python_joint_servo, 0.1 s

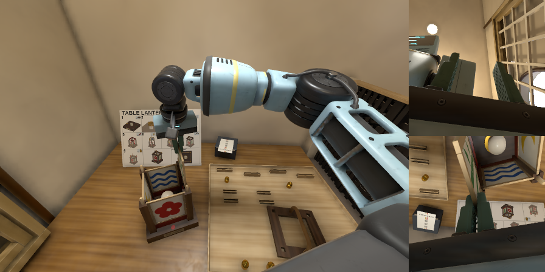R joints 115 19 -94 88 98 -89 -112, 487 -60 1146, 12 -1 -99, -1 100 -1, 4. L joints -45 -2 2 117 2 88 6, 118 266 1051, 48 5 88, 4 100 -7, 52. Torso joints 511. Base. Camera 105 -26 1454, 78 -25 -57, -30 -95 0
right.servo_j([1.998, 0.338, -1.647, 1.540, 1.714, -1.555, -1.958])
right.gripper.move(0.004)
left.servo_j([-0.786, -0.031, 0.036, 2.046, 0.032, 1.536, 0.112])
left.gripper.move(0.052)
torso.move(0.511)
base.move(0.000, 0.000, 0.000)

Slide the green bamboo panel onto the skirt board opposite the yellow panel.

right.servo_j([1.967, 0.351, -1.688, 1.588, 1.673, -1.491, -1.925])
right.gripper.move(0.000)
left.servo_j([-0.786, -0.031, 0.036, 2.041, 0.033, 1.535, 0.112])
torso.move(0.513)
